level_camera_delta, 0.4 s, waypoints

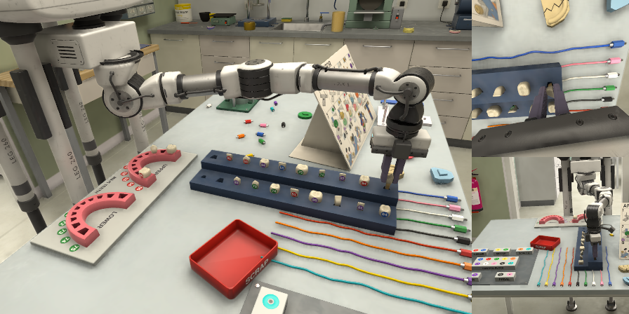R 345 448 621, -1 100 0, 97 1 -26, 14. Base. Camera 531, -3 52 86, 100 5 0

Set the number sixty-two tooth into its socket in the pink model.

R459458496501473499486 B500500500
